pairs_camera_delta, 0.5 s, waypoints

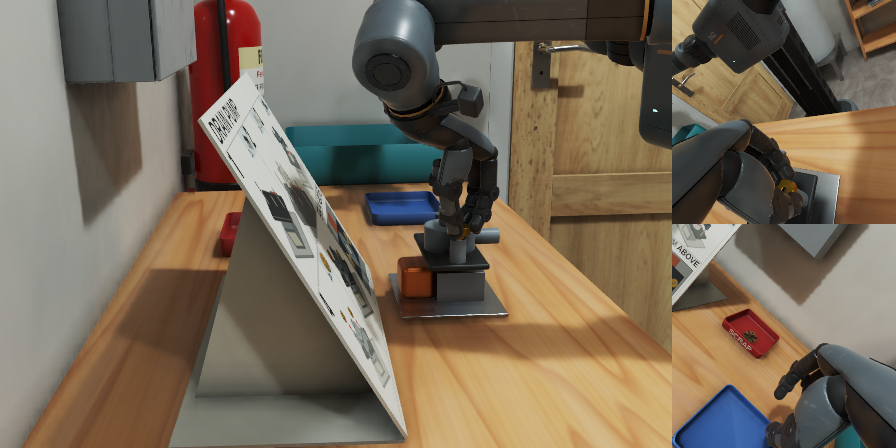R 114 -182 1288, 2 96 27, -98 7 -18, 14, tips 17 26 124, 25 67 125, 6 44 75, -13 40 66. L 140 -2 871, 1 95 30, -68 22 -70, 15, tips 20 -30 123, 25 -61 123, 6 -64 124, -14 -42 57. Camera 341, -2 -96 -27

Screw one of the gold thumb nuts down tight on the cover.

R: position x=+0 y=+0 z=+1 rotation rx=-0.1 ry=+0.0 rz=+0.0 grip=+1 thumb thumb_x=+0 thumb_y=+0 thumb_z=+0 index index_x=+0 index_y=+0 index_z=+0 middle middle_x=+0 middle_y=+0 middle_z=-1 ring ring_x=+0 ring_y=+0 ring_z=+0 | L: position x=-4 y=-3 z=+2 rotation rx=+0.4 ry=+63.8 rz=+19.0 grip=-1 thumb thumb_x=+0 thumb_y=+1 thumb_z=+0 index index_x=+0 index_y=+0 index_z=+0 middle middle_x=+0 middle_y=-1 middle_z=+0 ring ring_x=+0 ring_y=-1 ring_z=-1
